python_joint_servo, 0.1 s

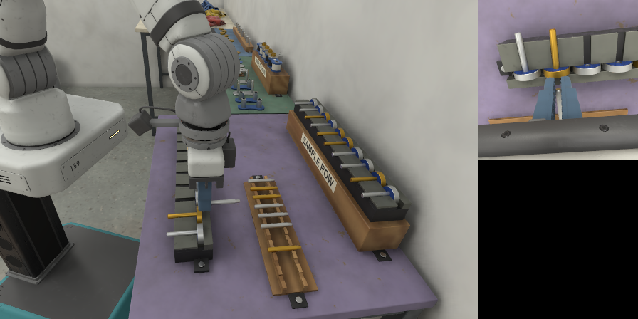R joints 18 26 110 0 44 -41, 528 -149 65, 0 0 -100, -39 92 0, 7. Torso joints 433. Camera 653 -493 404, -17 81 -57, 97 25 7
arm.servo_j([0.309, 0.446, 1.924, 0.003, 0.773, -0.709])
arm.gripper.move(0.007)
torso.move(0.433)

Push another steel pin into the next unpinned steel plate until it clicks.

arm.servo_j([0.337, 0.349, 2.089, 0.003, 0.707, -0.746])
arm.gripper.move(0.000)
